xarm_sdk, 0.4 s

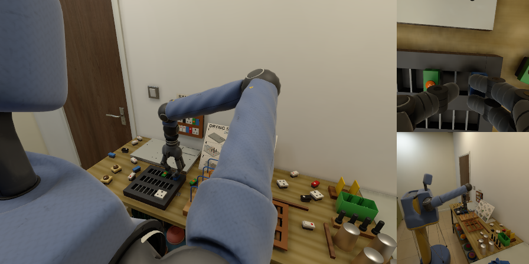R 692 172 72, -2 0 -100, 2 -100 0, 11, tips 0 -17 175, 15 18 177, -15 17 176. Base. Camera -19 -268 738, 82 34 -45, 39 -92 2
arm.set_servo_cartesian([691.5, 172.1, 71.9, 179.9, 1.1, 0.9])
arm.set_gripper_position(63)
arm.move_thumb(0.0, -16.5, 174.8)
arm.move_index(15.2, 17.6, 176.8)
arm.move_middle(-15.2, 16.9, 176.5)
base.move(0.0, 0.0, 0.0)

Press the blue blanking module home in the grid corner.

arm.set_servo_cartesian([690.0, 170.9, 56.3, 179.9, 1.0, 0.9])
arm.set_gripper_position(97)
arm.move_thumb(0.0, -20.5, 176.6)
arm.move_index(15.2, 19.2, 178.5)
arm.move_middle(-15.2, 20.2, 178.9)
base.move(0.0, 0.1, 0.0)
